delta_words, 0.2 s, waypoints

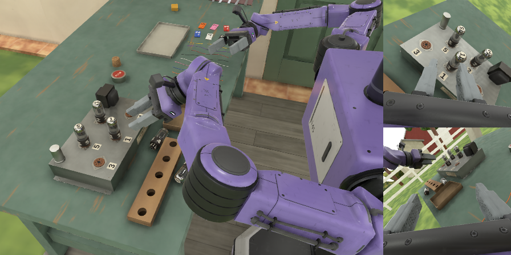R 101 573 919, -71 7 -70, -62 41 67, 94. L -148 553 566, -83 55 -11, -25 -19 95, 35. Camera 697, 0 72 69, 100 0 0

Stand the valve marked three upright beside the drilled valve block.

R right 0 L right 28 down 1 near 16 tipaway 11 ccw 6 tipright 17
